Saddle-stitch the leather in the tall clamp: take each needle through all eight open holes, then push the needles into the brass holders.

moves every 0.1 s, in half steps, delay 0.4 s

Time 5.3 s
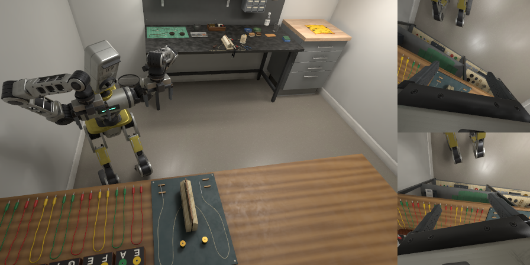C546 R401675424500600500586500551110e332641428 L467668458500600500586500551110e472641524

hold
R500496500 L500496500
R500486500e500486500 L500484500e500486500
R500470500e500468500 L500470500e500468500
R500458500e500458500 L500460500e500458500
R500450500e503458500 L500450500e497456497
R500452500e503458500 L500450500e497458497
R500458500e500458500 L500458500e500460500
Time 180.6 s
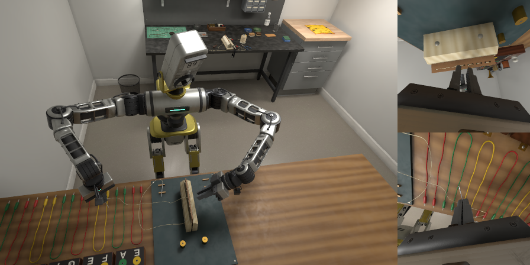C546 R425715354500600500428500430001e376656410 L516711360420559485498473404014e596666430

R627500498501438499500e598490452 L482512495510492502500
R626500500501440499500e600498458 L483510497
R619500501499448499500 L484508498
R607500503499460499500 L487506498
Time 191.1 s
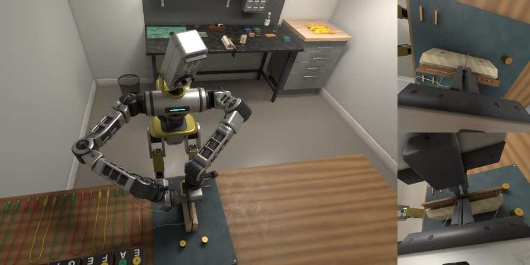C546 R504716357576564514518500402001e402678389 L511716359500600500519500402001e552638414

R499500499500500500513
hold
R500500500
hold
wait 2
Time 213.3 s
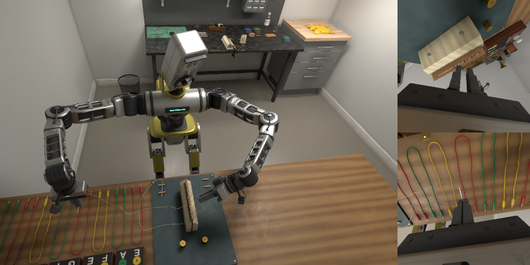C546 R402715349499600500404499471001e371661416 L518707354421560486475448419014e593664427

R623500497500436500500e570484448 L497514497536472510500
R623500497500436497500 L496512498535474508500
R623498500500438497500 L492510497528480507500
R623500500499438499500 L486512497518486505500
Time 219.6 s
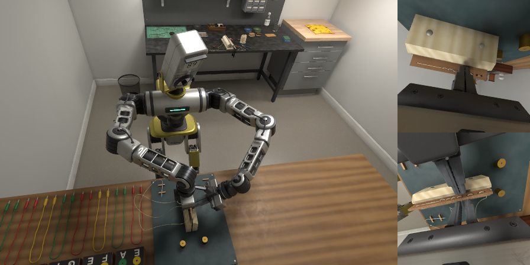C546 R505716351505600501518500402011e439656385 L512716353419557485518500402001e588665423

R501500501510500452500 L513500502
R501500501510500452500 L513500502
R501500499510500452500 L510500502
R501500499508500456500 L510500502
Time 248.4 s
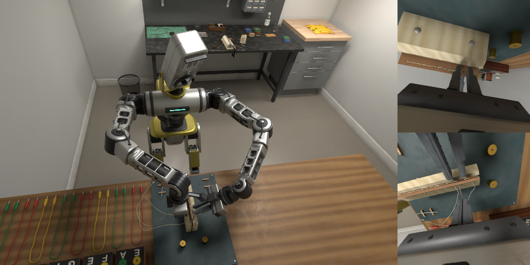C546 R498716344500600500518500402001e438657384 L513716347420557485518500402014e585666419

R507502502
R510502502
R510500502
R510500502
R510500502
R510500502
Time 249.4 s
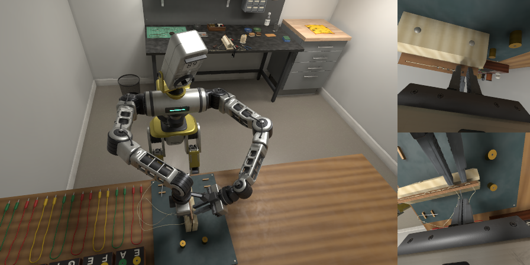C546 R500716344501600500518500402001e440657385 L513716347420557485518500402014e585666419

R510500502
R507500502
R508500503
R510500502
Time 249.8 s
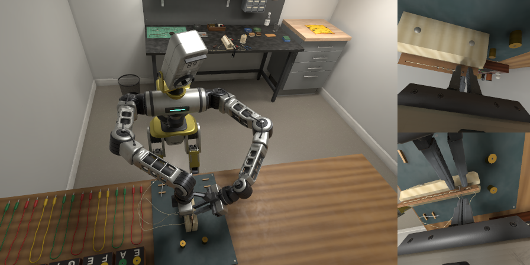C546 R503716345501600500518500402001e443658385 L513716347420557485518500402014e585666419

R510500502
hold
hold
hold
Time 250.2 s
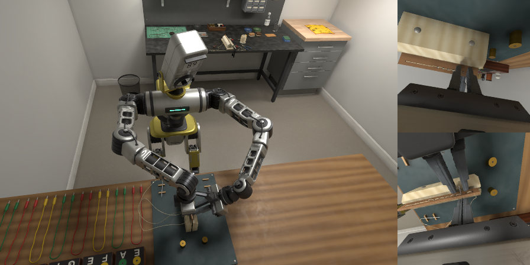C546 R505716345501600500518500402001e444658385 L513716347420557485518500402014e585666419

L500500500500500500486
hold
hold
hold
hold
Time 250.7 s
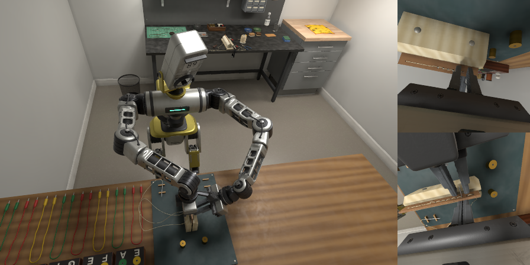C546 R506716345501600500518500402001e446658385 L513716347420557485518500402014e585666419

hold
R500500500500500500510
hold
hold
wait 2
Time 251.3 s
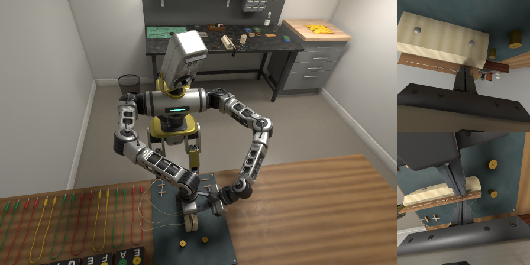C546 R506716345501600500518500402001e446658385 L513716347420557485518500402001e585666419

hold
R500500500500500497500
R500500500502500493500 L503500500
R500502500503500486500 L507500502
R500502500505500479500 L510500502
R500500500507500469500 L510500502
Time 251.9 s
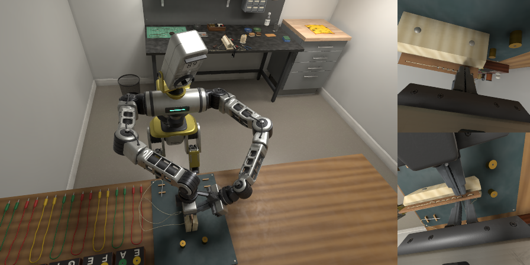C546 R506716345501600500518500402011e446658385 L513716347420557485518500402001e585666419

R500500500508500459500 L510500502
R500500500509500454500 L510500502
R500500500509500451500 L511500503
R501500501509500451500 L511500503
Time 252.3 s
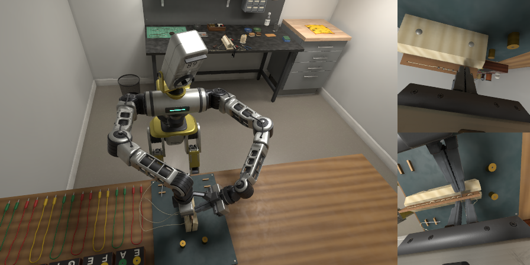C546 R506716345514599503518500402011e440659384 L515716347420557485518500402001e585666420

R503500500510500452500 L511500500
R503500500508500456500 L510500502
R500500500507500463500 L511500503
R500498500505500473500 L510500502
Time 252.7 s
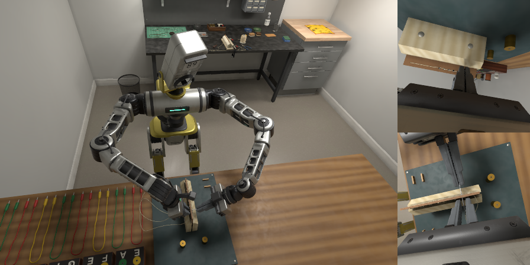C546 R506716345547588509518500402011e424667383 L517716348420557485518500402001e587666421

R501500499503500483500 L508500500
R501502501503500492500 L506500500
R500500500
hold
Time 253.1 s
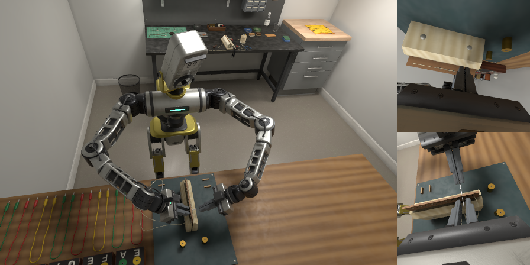C546 R506716345571569513518500402011e413678385 L519716348420557485518500402001e588666422

hold
hold
R500500500500500500489
hold
hold
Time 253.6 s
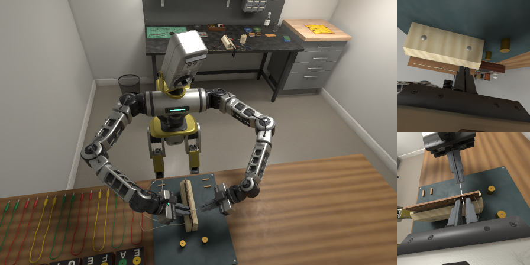C546 R506716345575564514518500402011e411681386 L520716348420557485518500402001e588666422

hold
hold
hold
L500500500500500500510
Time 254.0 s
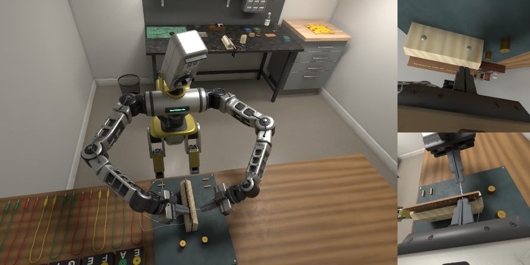C546 R506716345575564514518500402000e411681386 L520716348420557485518500402001e588666422

hold
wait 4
L500500500501500499500
L499500501502500493500
L494500500503500483500
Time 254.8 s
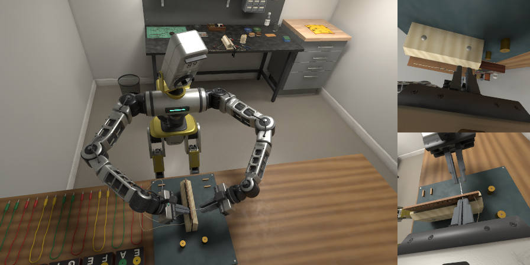C546 R506716345575564514518500402001e411681386 L520716348420557485518500402010e588666422

L493500498505500473500
L490502498507500463500
L490502498508500456500
L487500498510500449500
L487500498510500447500
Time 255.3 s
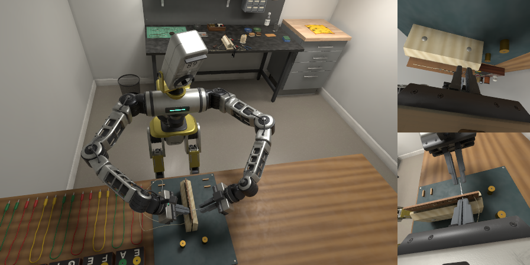C546 R506716345575564514518500402001e411681386 L519716348425565486518500402010e587664421

L489500497510500447500e417468473
L489500497510500449500e417486473
L486500497509500454500e417496476
L487500498508500459500e427506481
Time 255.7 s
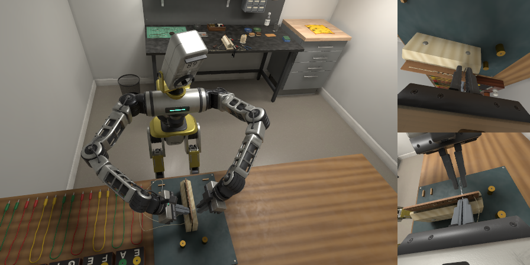C546 R506716345575564514518500402001e411681386 L517716348452587491518500402010e575651417

L492500500507500469500e444510487
L496500498503500480500
L497500500502500490500
hold
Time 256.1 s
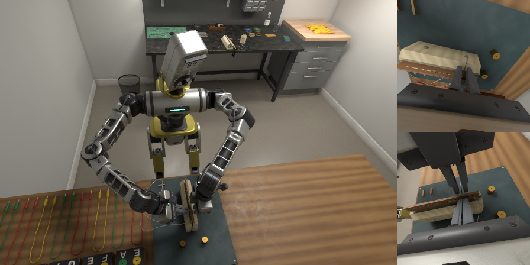C546 R506716345575564514518500402001e411681386 L514716347487599498518500402010e556646411

hold
hold
L500500500500500500489
hold
